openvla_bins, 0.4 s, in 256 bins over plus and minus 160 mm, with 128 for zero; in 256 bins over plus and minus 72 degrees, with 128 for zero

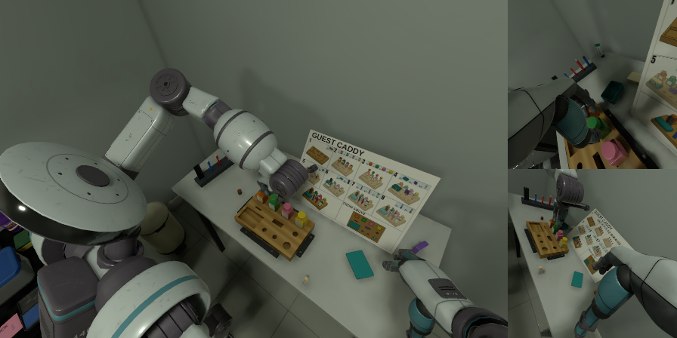R 308 272 473, 12 66 74, 10 -75 65, 119, tips 21 -14 152, 30 130 154, 6 130 155. L 77 99 866, 15 66 74, 60 54 -60, 37, tips 21 -29 153, 34 -87 155, 9 -86 154. Camera 1634, -13 -65 -74

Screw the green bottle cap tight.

128 128 128 128 128 128 255 128 128 128 128 128 128 128 128 128 128 127 128 126 116 115 80 128 128 128 128 128 128 128 128 128
